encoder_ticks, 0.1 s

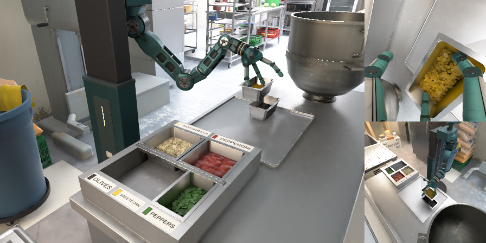R joints 64 37 106 -27 -71 -163, 264 -568 1037, 0 -57 -82, 1 82 -57, 136, tips 0 -83 152, 63 37 156, -64 37 156. Torso joints 618. Base. Camera -876 -978 1446, 71 53 -46, 60 -80 -1
2776,2466,3252,1743,1238,191,136,0,-83,152,63,37,156,-64,37,156,618,0,0,2048

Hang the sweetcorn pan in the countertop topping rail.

2779,2467,3256,1747,1233,188,148,0,-83,152,91,53,141,-92,54,141,618,-48,0,2048
